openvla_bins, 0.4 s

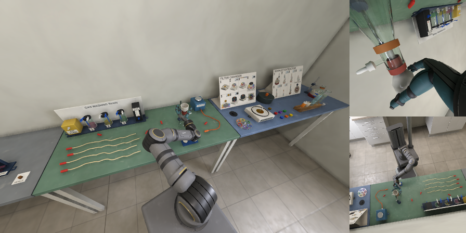R 70 -64 842, 24 -91 35, -96 -17 22, 81, tips 12 -10 103, 18 87 105, 3 89 105. Base. Camera 724, 0 -73 -68

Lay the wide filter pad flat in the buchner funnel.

122 146 111 123 127 129 255 128 128 128 128 128 128 128 128 128 128 128 128
